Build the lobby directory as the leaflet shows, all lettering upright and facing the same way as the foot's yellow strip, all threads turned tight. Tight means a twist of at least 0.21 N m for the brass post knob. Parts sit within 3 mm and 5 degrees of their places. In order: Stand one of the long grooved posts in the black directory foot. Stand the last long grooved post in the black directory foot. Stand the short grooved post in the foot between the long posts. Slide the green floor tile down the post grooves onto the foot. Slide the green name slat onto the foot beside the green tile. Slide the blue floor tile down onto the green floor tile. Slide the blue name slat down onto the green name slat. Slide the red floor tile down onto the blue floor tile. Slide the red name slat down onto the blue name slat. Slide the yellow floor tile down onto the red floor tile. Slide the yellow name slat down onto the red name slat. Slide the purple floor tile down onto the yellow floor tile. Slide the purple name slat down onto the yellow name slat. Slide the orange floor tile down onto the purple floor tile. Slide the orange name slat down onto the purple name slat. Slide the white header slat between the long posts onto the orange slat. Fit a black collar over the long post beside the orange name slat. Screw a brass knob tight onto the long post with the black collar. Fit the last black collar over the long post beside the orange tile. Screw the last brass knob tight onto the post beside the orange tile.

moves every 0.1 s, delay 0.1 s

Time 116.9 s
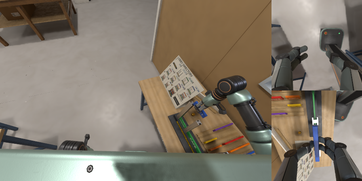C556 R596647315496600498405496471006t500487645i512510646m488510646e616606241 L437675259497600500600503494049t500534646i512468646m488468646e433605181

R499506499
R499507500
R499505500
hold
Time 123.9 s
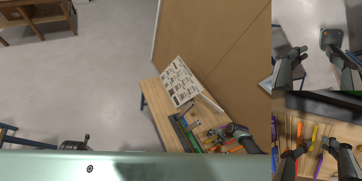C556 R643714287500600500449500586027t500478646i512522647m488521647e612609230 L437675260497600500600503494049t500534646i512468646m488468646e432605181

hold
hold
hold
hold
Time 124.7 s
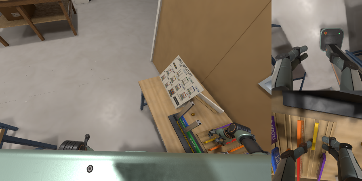C556 R644714287500600500451500587027t500478646i512522647m488521647e612609231 L437675260497600500600503494049t500534646i512468646m488468646e433605181

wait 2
B501497498
B503487491
B506472482
B509459474
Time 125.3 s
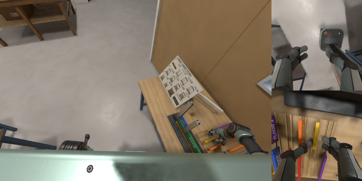C556 R645714287500600500451500587027t500478646i512522647m488521647e614609232 L438675260497600500600503494049t500534646i512468646m488468646e435605182

B512450468
B512445465
B512443464
B512446465
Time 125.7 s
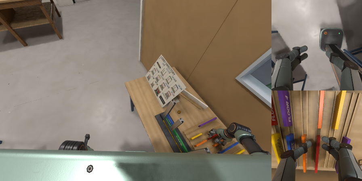C556 R644715287500600500451500587027t500478646i512522647m488521647e611609231 L437674259497600500600503494049t500534646i512468646m488468646e433605181

B510454469
B507465477
B505478485
hold
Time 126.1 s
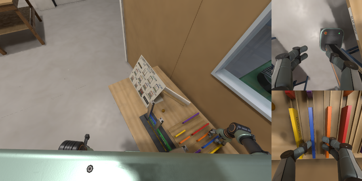C556 R643715286499600500451500587027t500478646i512522647m488521647e610609231 L436674259496600500600504494049t500534646i512468646m488468646e430605181

hold
hold
hold
hold
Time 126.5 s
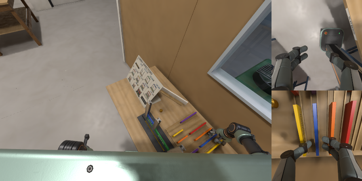C556 R644714287500600500451500587027t500478646i512522647m488521647e613609231 L437675260497600500600503494049t500534646i512468646m488468646e432605182

hold
hold
hold
hold
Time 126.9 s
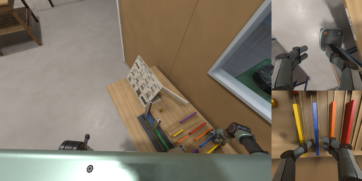C556 R644715287499600500451500587027t500478646i512522647m488521647e611609231 L436674260497600500600503494049t500534646i512468646m488468646e432605181

hold
R499512499t500502499i500498499m500499499
R500525499t500505498i500495498m500497499
R500525500t500503500i500497500m500497500
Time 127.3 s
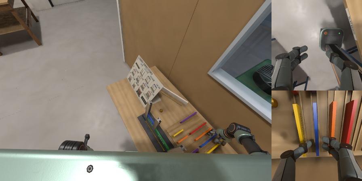C556 R645717287500600500451500587026t500478646i512521647m488521647e611611233 L437675260497600500600503494049t500534646i512468646m488468646e433605182

R500519500t500503500i500498500m500498500
R498510500t500504499i500497499m500497499
Rt500499500i500500501m500499500
Ri500501500
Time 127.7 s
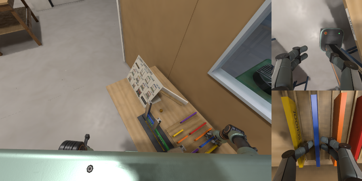C556 R644725286499600500451500587019t500482645i512518646m488518646e606614241 L437675259497600500600503494049t500534646i512468646m488468646e433605181

Rm500501501
hold
R500499500
Rt500503500i500496500m500496500
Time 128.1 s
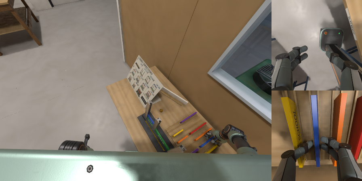C556 R644725287500600500451500587021t500481645i512519646m488518646e606614241 L437675260497600500600503494049t500534646i512468646m488468646e433605181

R499500500t500504500m500495500
R499500500t500504500i500496500m500495500
Rt500504500i500495500m500495500
Rt500504500i500495500m500495500
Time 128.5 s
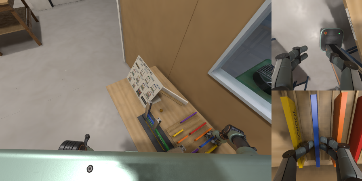C556 R644726287500600500451500587014t500484645i512515646m488515647e606614242 L437675260497600500600503494049t500534646i512468646m488468646e433605181

Rt500504500m500495500
Rt500499500i500495500m500499500
Rt500508497i500494498m500493497
R500497499t500518491i500487494m500486493
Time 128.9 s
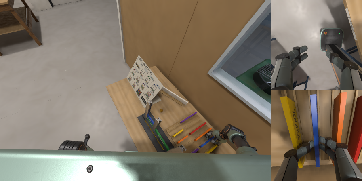C556 R644726287500600500451500587009t500486646i512512647m488512647e606614242 L437675260497600500600503494049t500534646i512468646m488468646e433605181

R500488499t500526486i500483491m500481490
R499476501t500524487i500483491
R497463503500497500500i500482491m500481491
R492454507500491500500
